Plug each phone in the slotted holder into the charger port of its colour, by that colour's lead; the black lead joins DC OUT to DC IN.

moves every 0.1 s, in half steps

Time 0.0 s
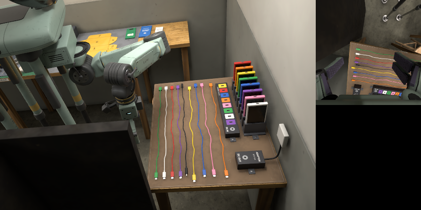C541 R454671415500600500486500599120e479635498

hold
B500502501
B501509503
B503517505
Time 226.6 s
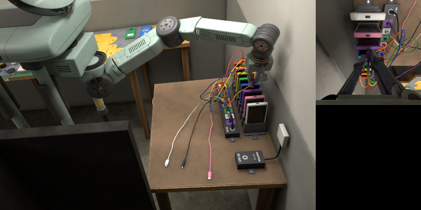C541 R572671465502594534400500505012e495621494

hold
R500500500
hold
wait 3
R500502500
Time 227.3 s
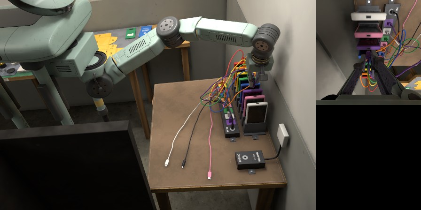C541 R572671465502594534400500505012e495621494

R500508500
R500512500
R500512500
R500510500
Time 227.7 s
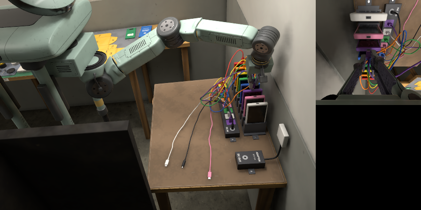C541 R572673465502594534400500505012e495622494

R500512500
R500512500
R499512498
R500514500
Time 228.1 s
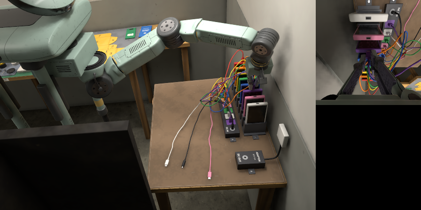C541 R572675465502594534400501505012e496623495

R500518500501500502500
R502520499
R502522499
R500522500
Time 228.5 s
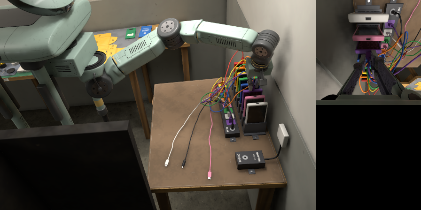C541 R572676465502594535400500505012e496624494

hold
R500524500
hold
hold
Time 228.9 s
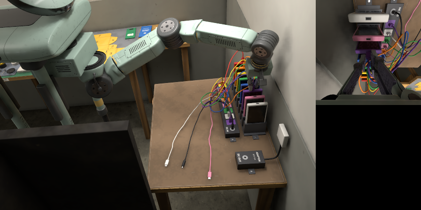C541 R572676465503594535400501505012e496623495

R500512500499500503510
R500504500499500503509
R501500502
hold
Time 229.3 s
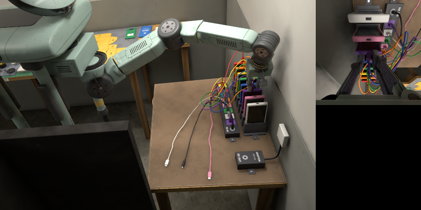C541 R572676465501594534400500505021e496624494

hold
hold
hold
hold
hold
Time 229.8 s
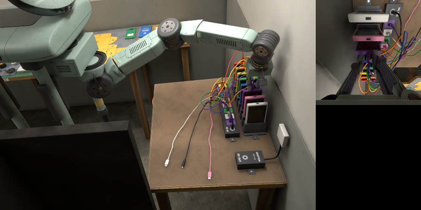C541 R572676465501594534400500505021e496624494

R499482478
R499460455
R497430447
R492414452497500499500
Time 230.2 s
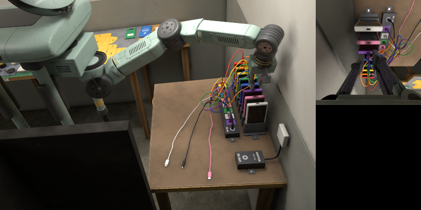C541 R571665457501594534400500505021e496621487

R475424441489504501500
R456448423481510503500
R442484413477512503500
R431506410472512504500
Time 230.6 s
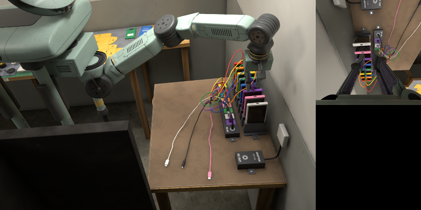C541 R562657441502598521401500512021e494616485

R429530418475510504500
R429548423480508504500
R431566431484506504500e500514530
R434574440488504502500e503516523
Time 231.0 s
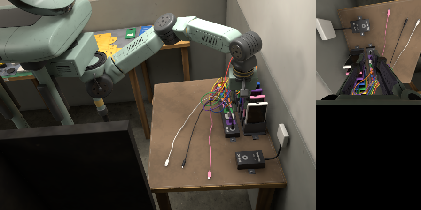C541 R547667425501600508402500517021e494617492

R435580447492504502500
R438584452494502501500
R440588455495502503500e521556509
R437590454495502503500e523566506
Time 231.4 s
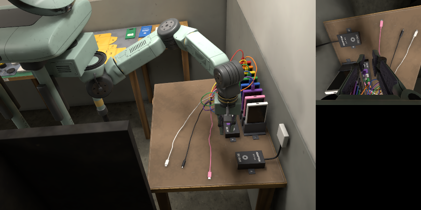C541 R534685415500600504402500519021e496624495

R439588454
R440584455496502500500
R447576460
R455566467496502502500
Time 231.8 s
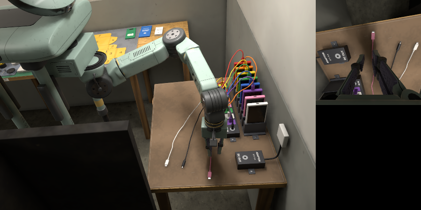C541 R522702406500600502402500520021e499633493

R466548475
R475532484
R488516491
hold
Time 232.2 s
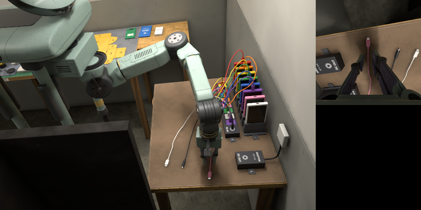C541 R518708403500600501402500521021e501637491

R500500500
hold
hold
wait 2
R497518486497500499500
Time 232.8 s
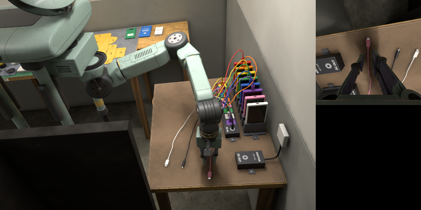C541 R518708403500600501402500521021e501637491

R495536473497502499500
R496546475
R500544487
R500534496
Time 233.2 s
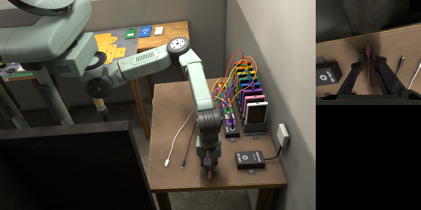C541 R517716398500600500402500522021e502641487

R500526500
R500516500
R500510500
hold
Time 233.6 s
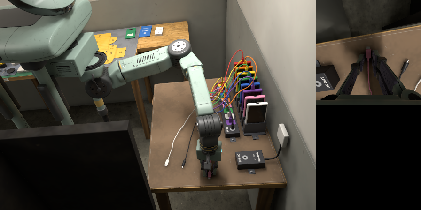C541 R517720398500600500402500522021e502643487

R500502500
R500502500500500500479
hold
hold
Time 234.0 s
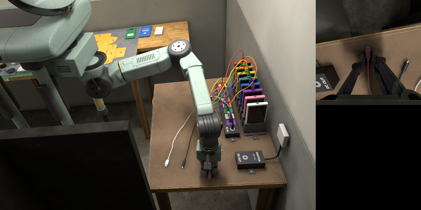C541 R517720398500600500402500522015e502643486

hold
R500500500
hold
hold
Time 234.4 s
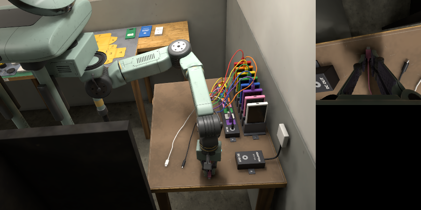C541 R517720398500600500402500522012e502643487

hold
hold
hold
R500476504508498498500
R503450510517496498500
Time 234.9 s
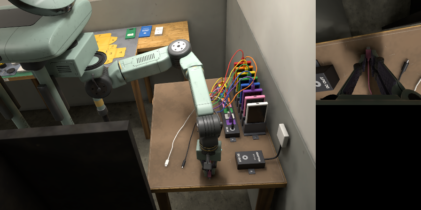C541 R517719399500600502402500521012e502642486

R514434517526496497500
R526434527534494495500
R541452535536492494500
R554470541536492494500
